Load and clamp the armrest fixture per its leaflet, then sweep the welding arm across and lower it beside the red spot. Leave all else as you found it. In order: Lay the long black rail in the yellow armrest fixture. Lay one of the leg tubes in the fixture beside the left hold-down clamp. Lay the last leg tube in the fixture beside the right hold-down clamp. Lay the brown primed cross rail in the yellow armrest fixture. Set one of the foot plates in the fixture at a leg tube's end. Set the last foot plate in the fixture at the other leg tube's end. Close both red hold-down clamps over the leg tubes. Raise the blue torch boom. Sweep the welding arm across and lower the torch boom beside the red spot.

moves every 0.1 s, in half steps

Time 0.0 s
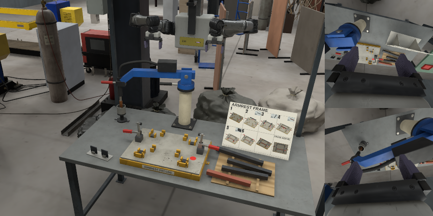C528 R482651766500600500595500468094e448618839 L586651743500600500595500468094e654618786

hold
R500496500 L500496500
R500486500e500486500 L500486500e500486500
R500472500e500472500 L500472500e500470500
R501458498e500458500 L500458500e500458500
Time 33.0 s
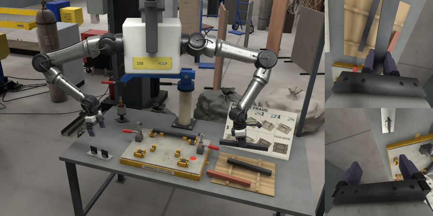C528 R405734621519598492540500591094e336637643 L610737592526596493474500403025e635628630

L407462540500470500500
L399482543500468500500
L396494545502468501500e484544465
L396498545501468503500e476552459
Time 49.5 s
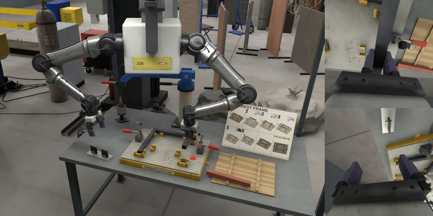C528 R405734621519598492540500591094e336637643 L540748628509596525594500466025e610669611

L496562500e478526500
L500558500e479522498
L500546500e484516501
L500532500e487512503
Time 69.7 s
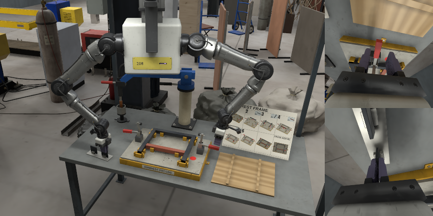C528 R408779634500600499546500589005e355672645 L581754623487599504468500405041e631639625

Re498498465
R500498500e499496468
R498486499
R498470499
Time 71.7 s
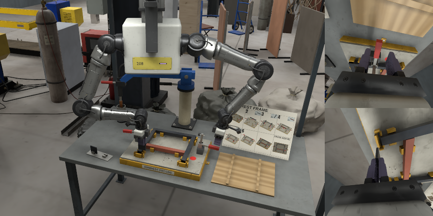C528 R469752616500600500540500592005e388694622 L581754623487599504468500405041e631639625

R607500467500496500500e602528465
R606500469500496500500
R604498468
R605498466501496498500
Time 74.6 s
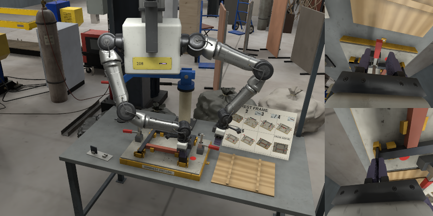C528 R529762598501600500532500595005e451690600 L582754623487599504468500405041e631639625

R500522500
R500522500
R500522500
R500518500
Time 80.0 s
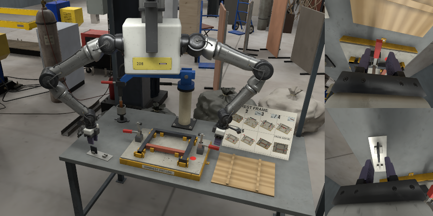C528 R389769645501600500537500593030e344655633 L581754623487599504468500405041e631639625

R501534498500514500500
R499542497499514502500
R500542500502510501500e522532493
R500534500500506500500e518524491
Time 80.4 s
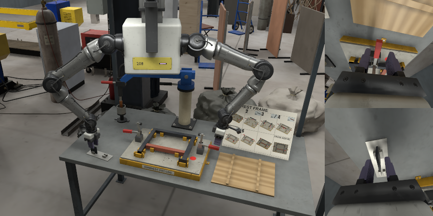C528 R389777645500600501545499589030e348661633 L582754623487599504468500405041e631639625

R499524497e512516495
R500512500
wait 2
R500500500500500500470
hold
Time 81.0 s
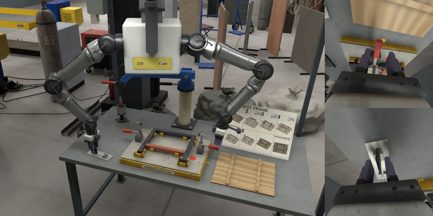C528 R389780645500600500545500589030e349663632 L581754623487599504468500405041e631639625

hold
hold
hold
hold
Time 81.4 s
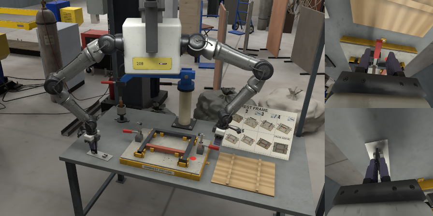C528 R389780645500600500545500589006e349663632 L581754623487599504468500405041e631639625

hold
hold
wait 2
R500488500
R500474500
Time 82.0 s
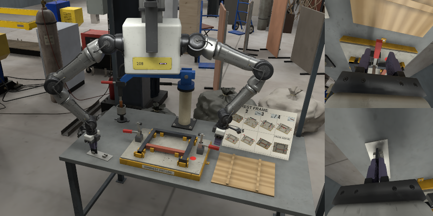C528 R389779645500600500545500589005e349663632 L582754623487599504468500405041e631639625

R500454500
R503438499
R514422494500498500500
R530414491
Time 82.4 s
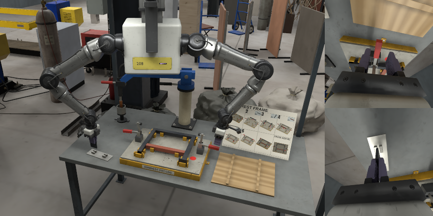C528 R390767644500600500545500589005e344654633 L581754623487599504468500405041e631639625

R555420481500498500500
R575436476500496500500
R594460470500494500500e522532466
R602480467500494500500e538556457
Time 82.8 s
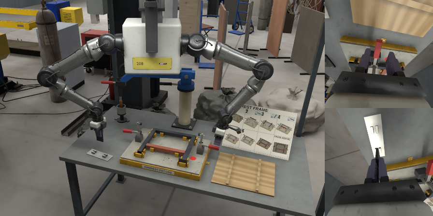C528 R404753640500600500543500591005e344653630 L581754623487599504468500405041e631639625

R606494465500494500500e549568453
R605498466500494500500e557570455
R605500466500494500500e564570454
R605500466500494500500e570568455
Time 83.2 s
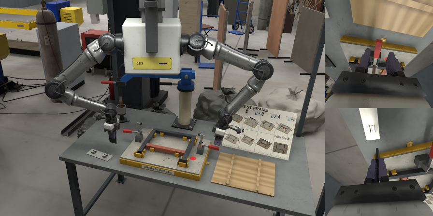C528 R426752633500600500539500592005e355667621 L581754623487599504468500405041e631639625

R605500466501494498500e576564454
R603500466e579558455
R601502466500496500500e582552459
R597502469500494500500e582546463
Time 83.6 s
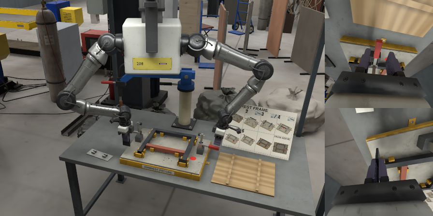C528 R447753625500600500535500593005e371680612 L581754623487599504468500405041e631639625

R585506474500494500500e576538470
R573508477498496499500e566530476
R548512485
R527516491
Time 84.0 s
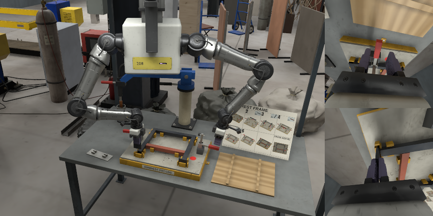C528 R462754621500600500532500595005e385686607 L582754623487599504468500405041e631639625

R509512496
hold
hold
hold
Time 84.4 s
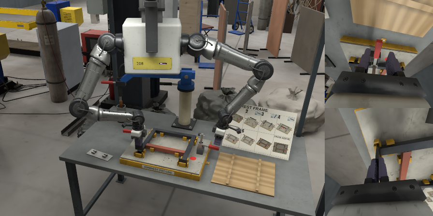C528 R464756620500600500532500595005e386687606 L582754623487599504468500405041e631639625

R497506501
R496514500
R496518500
R498518499
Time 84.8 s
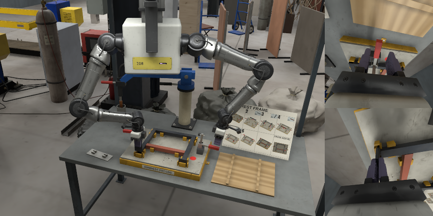C528 R463758620500600500532500595005e386687607 L581754623487599504468500405041e631639625

R500518500
R501516503
R501518503
R501522503
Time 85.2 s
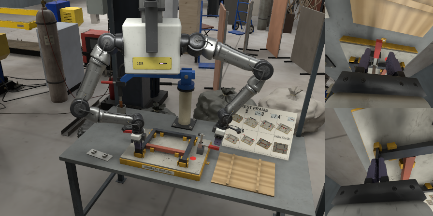C528 R464763620501600500532500595005e387688608 L582754623487599504468500405041e631639625

R499524502502498501500
R497524501
R497520501
R497518501
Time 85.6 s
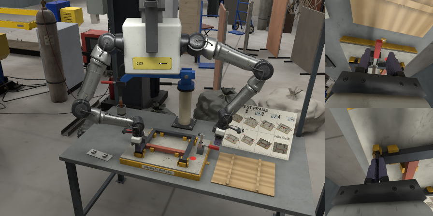C528 R464768620500600500532500595005e389689609 L582754623487599504468500405041e631639625

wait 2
R497500501
hold
R497500501500500500515
hold
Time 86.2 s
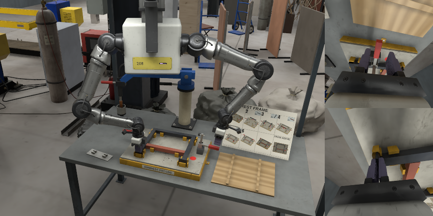C528 R464769620501600500532500595005e389690609 L582754623487599504468500405041e631639625

hold
hold
hold
hold
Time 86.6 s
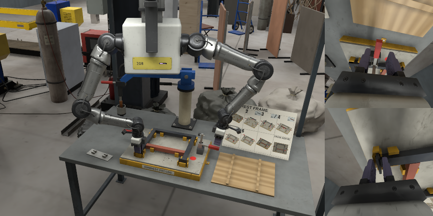C528 R463769621500600500532500595020e389689609 L581754623487599504468500405041e631639625

R501496498
R500486500
R500472500
R500450500e488488485
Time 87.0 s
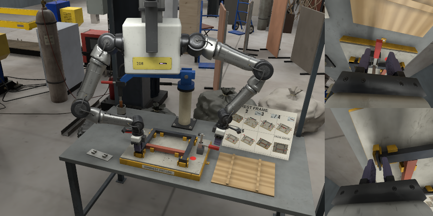C528 R463766621500600500532500595020e388689609 L581754623487599504468500405041e631639625

R500430500
R495410511
R486400527500502500522
R475408552499500497500
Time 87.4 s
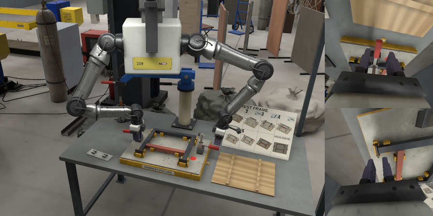C528 R462748623501600500532500595020e383686607 L582754623487599504468500405041e631639625

R464428574498500495500e457488532
R457456592497500492500e453490548
R452476601497500492500e452492563
R449492607497500492500e453492570
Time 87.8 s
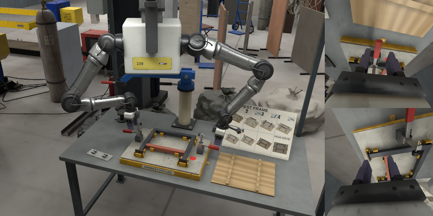C528 R454738640506600498532500595042e374683616 L581754623487599504468500405041e631639625

R449500607499500493500e454488571
R452510601498500495500e461486567
R457522592498500495500e467486560
R464538578498500495500e478490547
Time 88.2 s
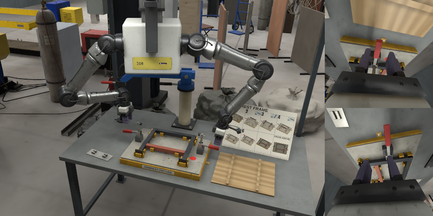C528 R444739661510599497532500595042e365681630 L581754623487599504468500405041e631639625

R470552563498500495500e489496535 L500502500
R480562544 L500510500
R486566527499500497500 L497522501
R493564514 L494538503502500501500
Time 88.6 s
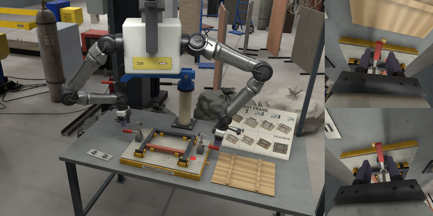C528 R439753671513599495532500595042e365681636 L581757623487599504468500405041e631641625

R495562509 L491548504
R498558504e520518497 L494548503
R500556500e522518493 L496542503
R501546498 L497534501
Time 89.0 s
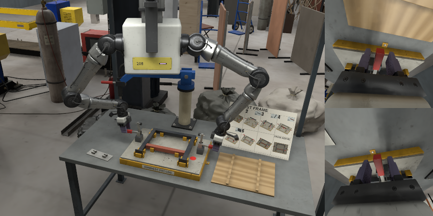C528 R439765672513599495532500595042e369685636 L580767624487599505468500405041e627649622

R500536500 L497524501
R500520500 L497514501
hold
hold
R498500499500500500472 L499500502500500500473
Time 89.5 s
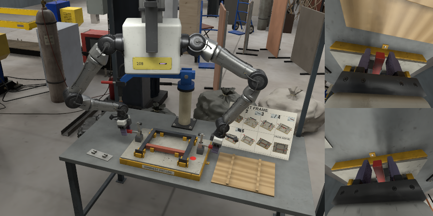C528 R439769672513599496532500595042e371686636 L579769624487599505468500405041e625652622

hold
R500500500
hold
hold
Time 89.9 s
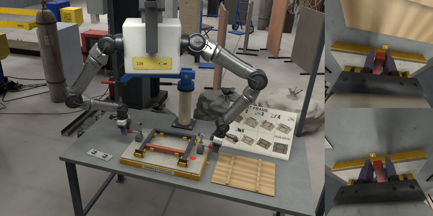C528 R439769672513599496532500595032e370686636 L579769624487599505468500405024e625652622

hold
hold
hold
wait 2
R502490501501500503500 L500488500499500497500
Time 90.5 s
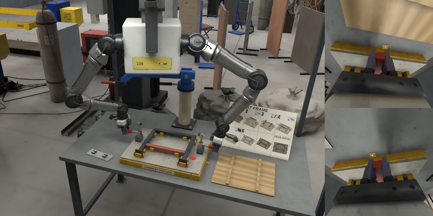C528 R439769672513599496532500595018e370686636 L579769624487599505468500405018e625652622

R504480502502500505500 L501476498498500495500
R504464500503500506500 L500462500498500495500
R509452500503500506500 L495450502497500492500
R518440496503500508500e504500493 L487440504497500489500
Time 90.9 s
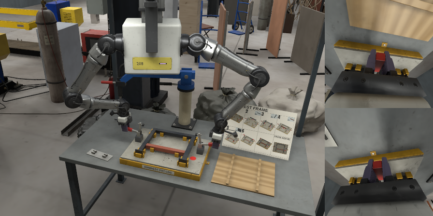C528 R439763672506600498532500595018e370686636 L579763624494600502468500405018e628648624

R526436493503500511500 L478436507497500489500
R537438490505500512506 L469438511497500489506e506484501
R545442487504500509500 L460442513496502491500
R551450484503500508500 L454450515497502492500
